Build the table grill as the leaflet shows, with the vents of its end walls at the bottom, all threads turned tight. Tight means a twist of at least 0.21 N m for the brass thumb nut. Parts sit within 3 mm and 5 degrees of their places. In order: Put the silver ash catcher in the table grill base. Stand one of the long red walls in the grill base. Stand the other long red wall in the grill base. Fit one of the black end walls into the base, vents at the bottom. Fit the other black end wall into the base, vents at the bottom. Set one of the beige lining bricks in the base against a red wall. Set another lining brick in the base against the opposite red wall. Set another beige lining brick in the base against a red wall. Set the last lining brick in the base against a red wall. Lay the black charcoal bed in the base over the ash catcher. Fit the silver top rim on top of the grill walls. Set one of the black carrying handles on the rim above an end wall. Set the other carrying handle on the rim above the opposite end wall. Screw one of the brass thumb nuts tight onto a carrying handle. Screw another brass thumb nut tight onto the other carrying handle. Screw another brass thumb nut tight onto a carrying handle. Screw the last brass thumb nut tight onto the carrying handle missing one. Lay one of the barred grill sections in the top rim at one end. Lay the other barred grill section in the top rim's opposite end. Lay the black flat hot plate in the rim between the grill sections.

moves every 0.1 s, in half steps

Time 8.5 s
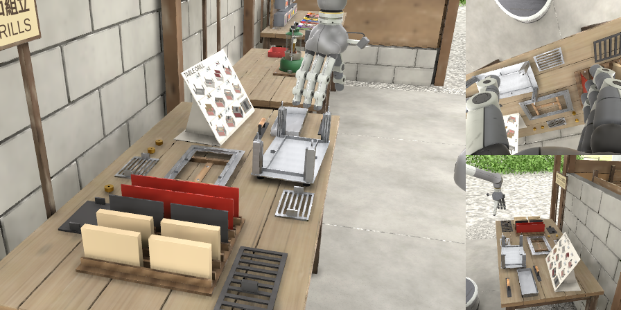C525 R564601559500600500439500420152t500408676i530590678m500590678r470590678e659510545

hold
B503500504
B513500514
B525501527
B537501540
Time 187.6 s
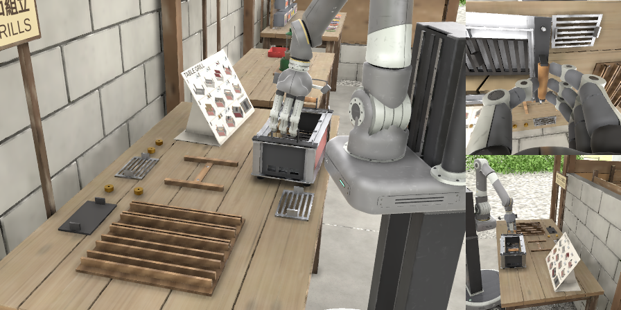C525 R544639594484598493468488406012t500481675i530516678m500516678r470516678e589506532

R502502500
hold
hold
R500484500498500500500
R500470500496500501500
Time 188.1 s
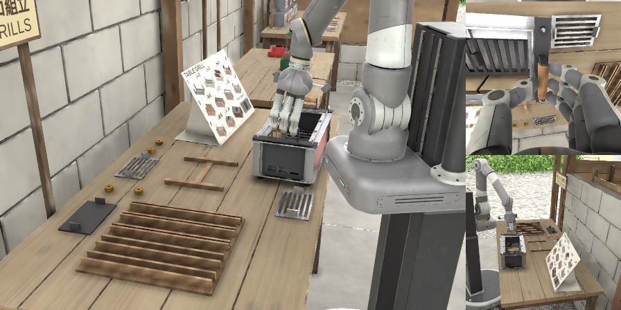C525 R544637593483598493468487406012t500481675i530516678m500516678r470516678e589506531

R500464502494500503500
R500468502492498503500
R500480502
hold
hold
hold
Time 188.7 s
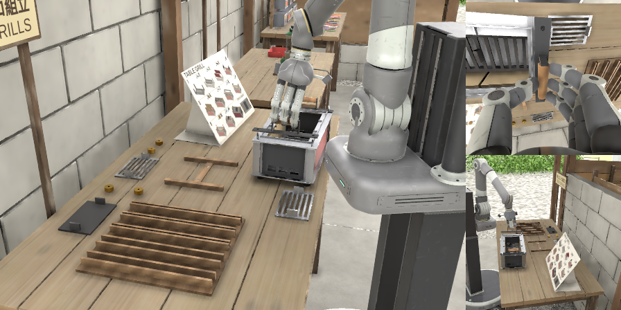C525 R544632594482598489469484406012t500481675i530516678m500516678r470515678e590506529

hold
hold
R502502498504502499500
R502508498508502499500
R500516498
R500524498
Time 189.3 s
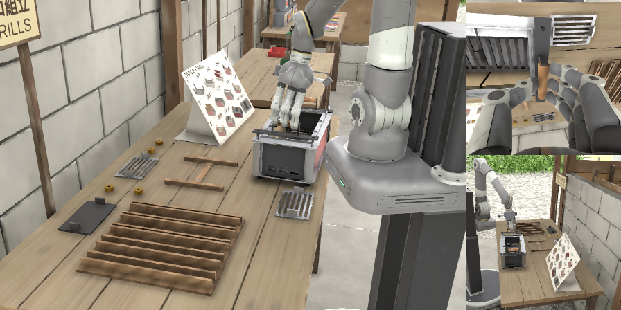C525 R544634593482598492468487406012t500481675i530516678m500516678r470515678e590506528

R500528500
R500524500
R500512500
R500502500t500526488m500484493r500486494
hold
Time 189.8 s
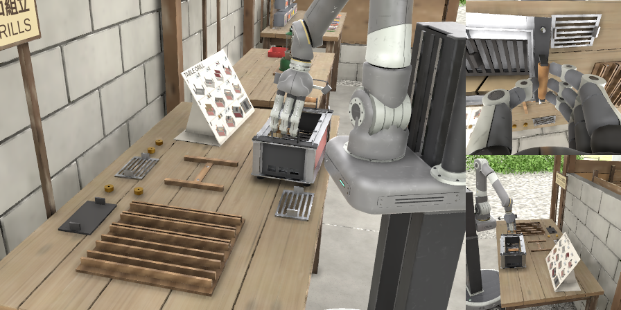C525 R544639593482598492468487406012t500481675i530516678m500516678r470515678e589506532

hold
R500484500498500500500
R500472500496500502500
R500472500495500505500
R498480500493500505500
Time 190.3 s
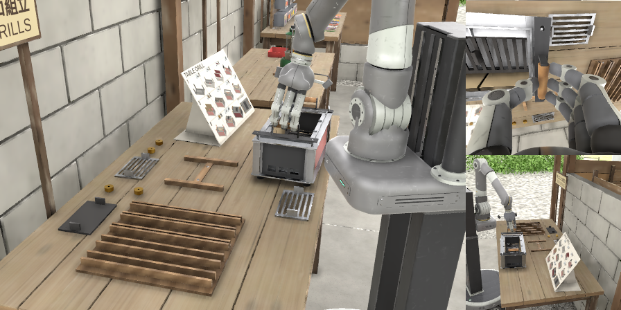C525 R544634593480597490468484407012t500481675i530516678m500516678r470515677e590506530

hold
hold
R500498498498500500500
R500498500
hold
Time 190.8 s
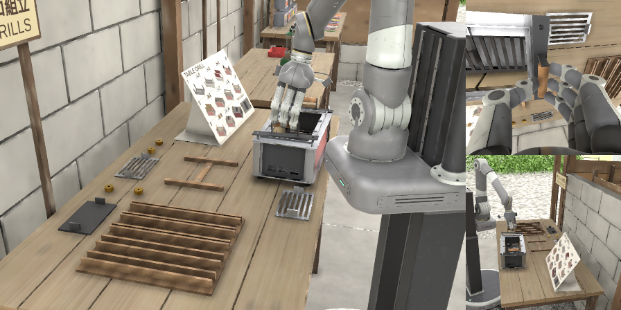C525 R543634593479597487468481407011t500481675i530516678m500516678r470513677e589506531

Ri500484494r500490496
R500498500500498500500
R502492500498498502500
R506480501495500505500
R508476503495502505500
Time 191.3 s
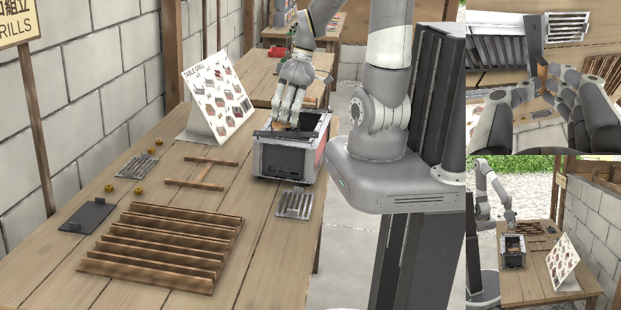C525 R544631594477596485469479408000t500492671i530508675m500510675r470507674e590506530

R506486501i500483493m500486495r500490496
Rt500516492i500494498m500488497r500494499
Rt500492505i500508505m500502502r500507505
Rt500494505i500507506m500499502r500506505
Rt500496504r500504504
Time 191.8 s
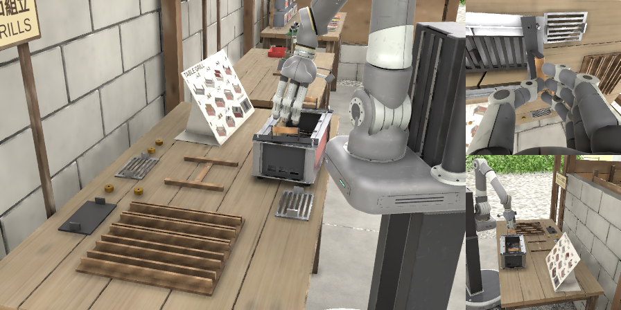C525 R544630594477596485468478408000t500490674i530506677m500513678r470507677e590506530

Rt500495502i500508502m500500501r500506502
R500500498504498498500t500486501i500515501m500510500r500514501
R499500496509496495500t500479500i500522500m500518500r500518500
R497500492513496492500r500517500
R497500492515496492500t500489500
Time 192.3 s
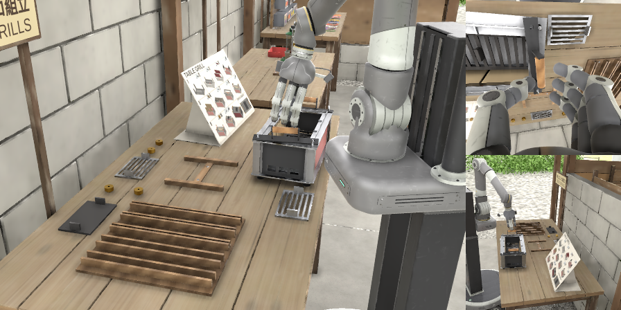C525 R544630593481598491470486406033t500471676i530527678m500528678r470526678e591506526

R497500494515494492500
R497500494515494492500m500501500
R497500492515496494500
R497500494513496494500
R497500494513494494500
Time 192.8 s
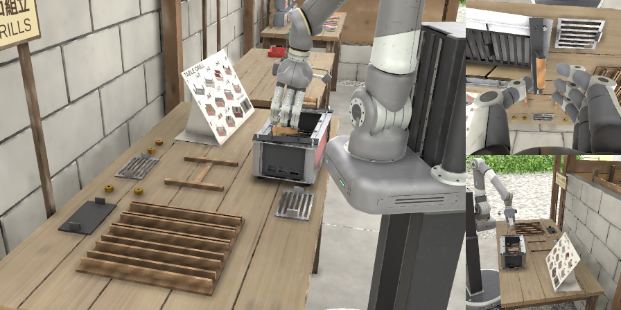C525 R544630592488599505474501403038t500468676i530530678m500530678r470529678e593507518

R497502494515494494500
R497502492515496492500
R499500492513496492500
R498500496510496497500
R500500498
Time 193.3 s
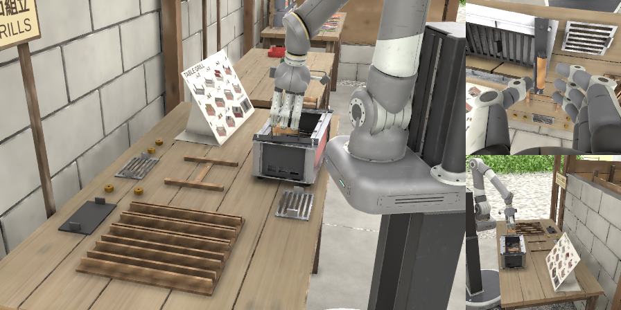C525 R543631590492598516479514403038t500468676i530530678m500530678r470529678e594507512

hold
hold
R501510504498500500500
R503522506496500501500
R503526508494500501500
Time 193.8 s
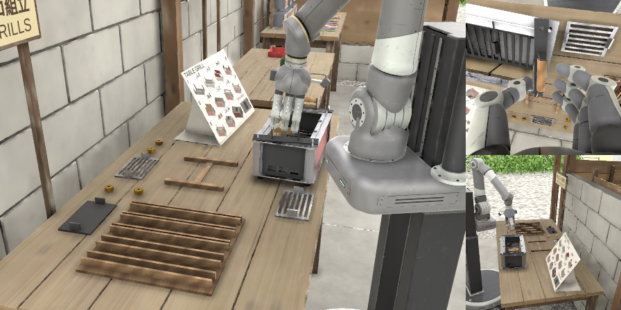C525 R543634591492599514479512403038t500468676i530530678m500530678r470529678e593507514

R501524508494500501500
R501526506
R501526506
R502516504
hold
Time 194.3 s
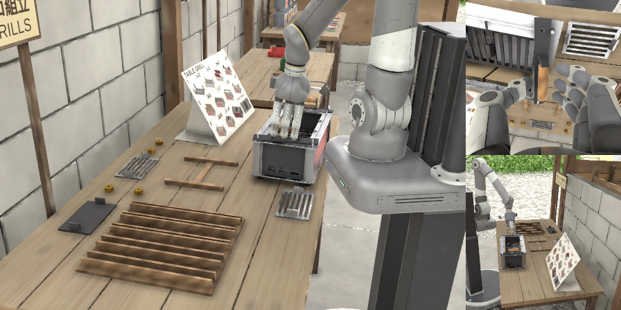C525 R544640593492599511479509403038t500468676i530530678m500530678r470529678e591506523

hold
hold
Rt500504500i500496500m500496500r500495500
Rt500512500i500488500m500488500r500488500
Rt500512500m500488500r500488500
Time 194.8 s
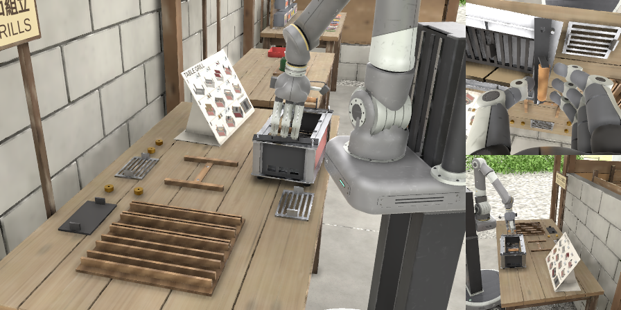C525 R544640592492599512479510403025t500474676i530523678m500523678r470522678e591506522

Rt500512500i500488500m500488500r500493500
Rt500505500i500495500m500494500r500494500
Rt500501500i500500499m500499500r500499500
Rt500511495i500496497m500495497r500494497
Rt500521490i500491496m500490495r500490495
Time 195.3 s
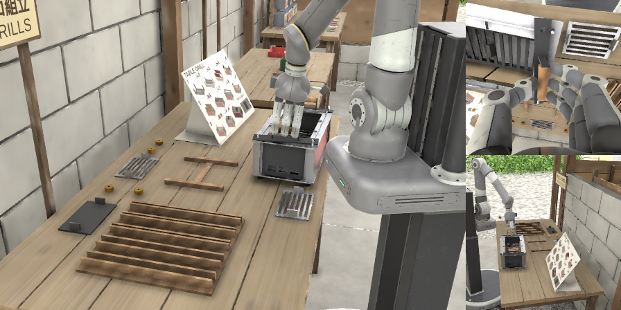C525 R544640592492599512479510403014t500480676i530517677m500517678r470517678e591506522

Rt500525488i500488496m500487495r500487495
Rt500526487i500487495m500486494r500486494
Rt500527487i500486495m500485494r500485494
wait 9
R501496504492500501500
R499494508484500500500
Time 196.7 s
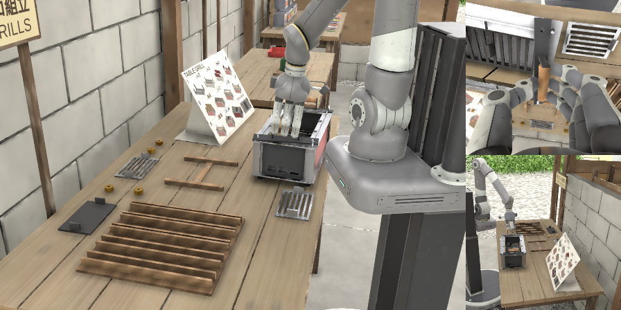C525 R544639593491599510479508403012t500481675i530517677m500517678r470517678e590506524

R500492512480500499500
R500492512480500499500
R499492508482500500500
R499492508484502500500
R499492508484502498500
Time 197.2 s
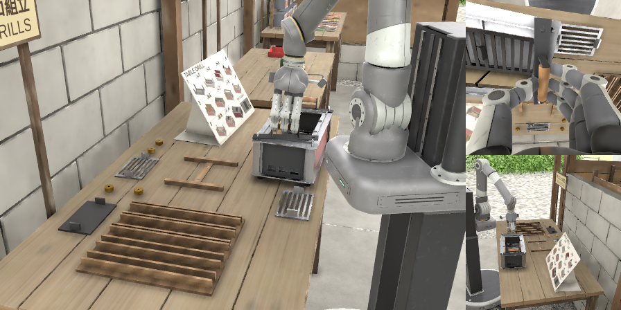C525 R544637595492599492478490403012t500481675i530517677m500517678r470517678e587506535

R499492508484500498500
R499494506485502496500
R498494502489504495500
R498496496496508499500
R499498492498510500500
